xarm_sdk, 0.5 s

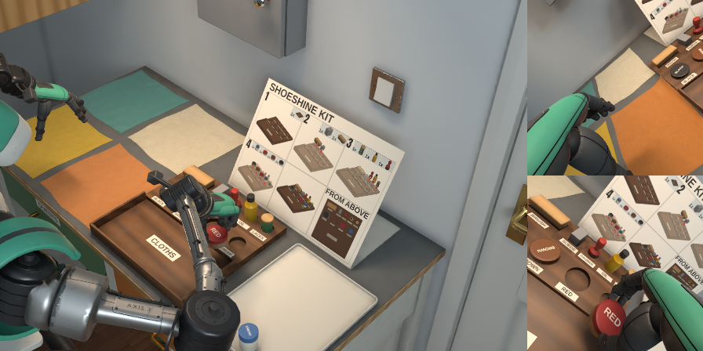R 508 -109 93, 0 0 -100, 99 15 0, 45, tips 15 14 124, 24 74 126, 6 75 125, -10 42 56, -22 42 51. L 379 316 212, 0 0 -100, -100 0 0, 96, tips 15 12 123, 21 -106 124, 4 -106 125, -13 -107 122, -28 -104 102. Base. Camera -139 -981 1172, 51 57 -65, 74 -67 1
right.set_servo_cartesian([507.8, -109.0, 92.8, 179.9, -0.2, 98.8])
right.set_gripper_position(400)
right.move_thumb(15.0, 13.8, 124.4)
right.move_index(23.9, 73.6, 125.6)
right.move_middle(5.6, 74.5, 125.5)
right.move_ring(-10.3, 42.0, 56.0)
right.move_little(-21.9, 41.6, 50.8)
left.set_servo_cartesian([379.1, 316.4, 212.5, 180.0, 0.1, -90.0])
left.set_gripper_position(850)
left.move_thumb(15.0, 12.0, 123.1)
left.move_index(21.1, -105.7, 124.2)
left.move_middle(3.9, -106.2, 125.3)
left.move_ring(-12.6, -106.9, 121.5)
left.move_little(-28.1, -104.4, 102.2)
base.move(0.0, 0.0, 0.0)

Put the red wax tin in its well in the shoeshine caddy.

right.set_servo_cartesian([551.6, -37.9, 81.8, 179.5, 0.2, 94.6])
right.set_gripper_position(270)
right.move_thumb(17.2, 38.0, 120.3)
right.move_index(22.6, 61.3, 123.2)
right.move_middle(5.4, 62.2, 122.1)
right.move_ring(-10.1, 41.9, 56.2)
right.move_little(-21.4, 41.2, 50.9)
left.set_servo_cartesian([379.0, 316.5, 212.4, 180.0, 0.0, -90.0])
